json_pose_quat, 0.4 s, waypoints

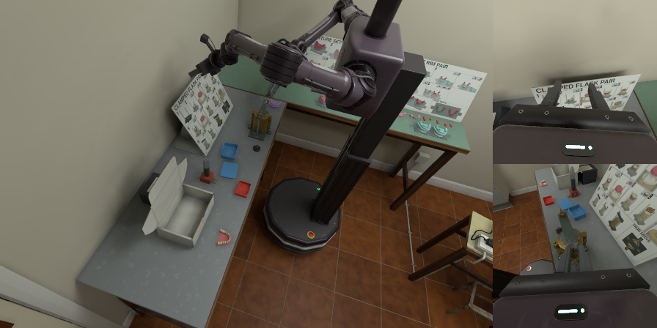R 394 -133 186, 22 78 -59, 96 -27 0, 14. L 683 107 388, 75 -17 -64, -22 -97 0, 52. Base. Camera 233 1018 1039, 12 -61 -78, -95 -30 8
{"right": {"position": [0.394, -0.133, 0.186], "rotation": [0.273, -0.711, -0.537, -0.363], "gripper": 0.014}, "left": {"position": [0.683, 0.107, 0.388], "rotation": [0.048, 0.901, -0.102, 0.419], "gripper": 0.052}, "base": [0.000, 0.000, 0.000]}

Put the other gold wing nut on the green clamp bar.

{"right": {"position": [0.397, -0.122, 0.186], "rotation": [0.272, -0.713, -0.534, -0.364], "gripper": 0.000}, "left": {"position": [0.684, 0.107, 0.387]}}
